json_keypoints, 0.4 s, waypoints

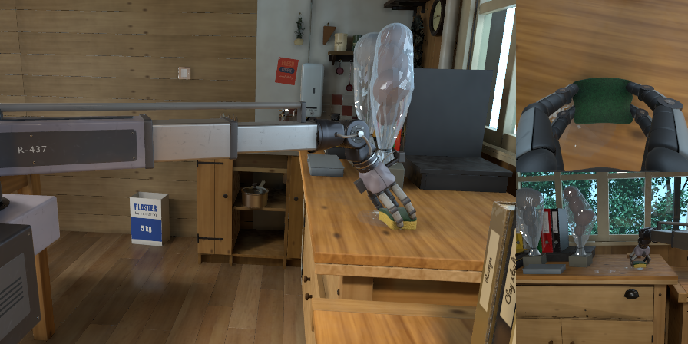R 415 -868 29, 13 -55 -82, -97 -24 0, 69, tips 18 -42 147, 18 43 146, -18 43 146, -18 -42 146. Camera -643 -578 376, 97 6 -23, 7 -100 2
{"arm": {"points": [398.8, -801.0, 127.3, 458.2, -856.9, 28.7, 371.8, -878.3, 28.9], "thumb": [18.1, -41.7, 146.8], "index": [18.4, 43.4, 146.5], "middle": [-18.4, 43.1, 146.4], "ring": [-18.4, -42.0, 146.2]}}

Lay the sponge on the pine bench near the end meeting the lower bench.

{"arm": {"points": [423.5, -767.6, 127.6, 483.1, -825.7, 30.7, 398.2, -846.8, 30.6], "thumb": [19.1, -42.7, 146.8], "index": [18.4, 41.4, 146.5], "middle": [-18.4, 34.5, 145.7], "ring": [-18.4, -35.1, 146.2]}}
